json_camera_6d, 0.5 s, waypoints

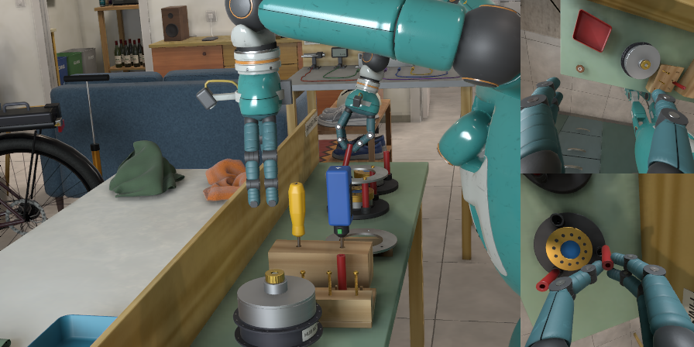R 239 -75 2228, -26 96 13, -93 -28 25, 5, tips 0 -13 146, 12 13 147, -12 7 145. L 9 8 1140, 7 96 26, 7 -26 96, 126, tips 0 75 145, 12 -74 147, -12 -74 147. Base. Camera 637, -7 -96 -26
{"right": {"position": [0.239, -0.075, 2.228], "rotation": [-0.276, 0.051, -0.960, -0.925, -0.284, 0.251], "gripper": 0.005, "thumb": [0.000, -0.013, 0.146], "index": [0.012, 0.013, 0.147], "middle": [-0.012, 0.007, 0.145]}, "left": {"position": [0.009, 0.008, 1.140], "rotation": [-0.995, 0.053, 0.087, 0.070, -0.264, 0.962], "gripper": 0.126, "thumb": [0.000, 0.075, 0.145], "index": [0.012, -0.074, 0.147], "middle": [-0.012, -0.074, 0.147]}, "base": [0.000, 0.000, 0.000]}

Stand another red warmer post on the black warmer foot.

{"right": {"position": [0.242, -0.070, 2.232], "rotation": [-0.282, 0.055, -0.958, -0.924, -0.286, 0.255], "gripper": 0.000, "thumb": [0.000, -0.006, 0.143], "index": [0.012, 0.002, 0.143], "middle": [-0.012, 0.007, 0.145]}, "left": {"position": [0.009, 0.008, 1.139], "rotation": [-0.995, 0.054, 0.088, 0.070, -0.264, 0.962], "gripper": 0.126, "thumb": [0.000, 0.075, 0.145], "index": [0.012, -0.074, 0.147], "middle": [-0.012, -0.074, 0.147]}, "base": [0.000, 0.000, 0.000]}
